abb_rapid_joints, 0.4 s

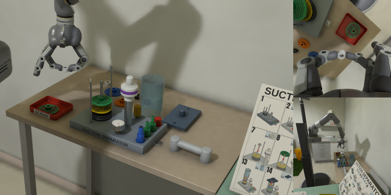R joints 48 53 47 115 -72 47 -79, 533 -67 146, 0 3 -100, -25 97 3, 20, tips 0 -24 157, 30 95 176, 0 19 160, -30 96 176. Torso joints 929. Base. Camera -741 -644 782, 86 18 -47, 24 -97 6
MoveAbsJ [48.2,53.4,47.2,115.1,-72.3,47.2,-79.3], vmax, fine, tool0;
g_MoveTo 19.9;
Set_thumb [0.0,-24.4,157.3];
Set_index [30.3,95.5,175.5];
Set_middle [0.0,18.8,159.6];
Set_ring [-30.3,95.9,175.7];
Set_torso [929.2];
Set_base [0.0,0.0,0.0];

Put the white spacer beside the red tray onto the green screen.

MoveAbsJ [62.5,47.1,51.7,118.9,-67.0,50.1,-93.9], vmax, fine, tool0;
g_MoveTo 5.3;
Set_thumb [0.0,-21.2,156.0];
Set_index [30.3,94.5,176.6];
Set_middle [0.0,14.3,157.7];
Set_ring [-30.3,94.2,176.2];
Set_base [-0.1,0.0,0.0];
